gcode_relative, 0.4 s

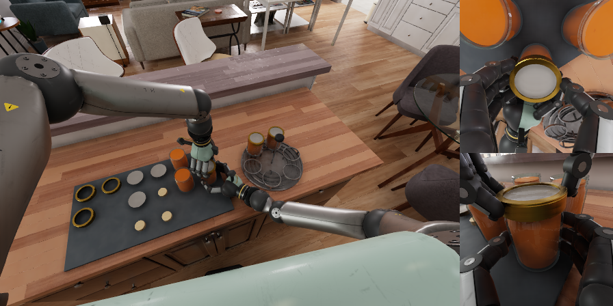R 533 -11 52, 69 71 -13, 71 -70 0, 63, tips 0 -41 144, 23 39 147, 0 39 146, -23 39 146. L 540 -5 115, 0 0 -100, 84 -54 0, 66, tips 0 41 145, 23 -35 146, 0 -43 146, -23 -36 147. Base. Camera 128 -16 739, 58 -11 -80, -19 -98 0

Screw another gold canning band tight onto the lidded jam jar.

T1 G91 G1 X0.0 Y0.0 Z0.0 A0.0 B0.0 C0.0 S47.9
T2 G91 G1 X-0.8 Y-0.6 Z-0.7 A-0.3 B-0.2 C-49.1 S51.2
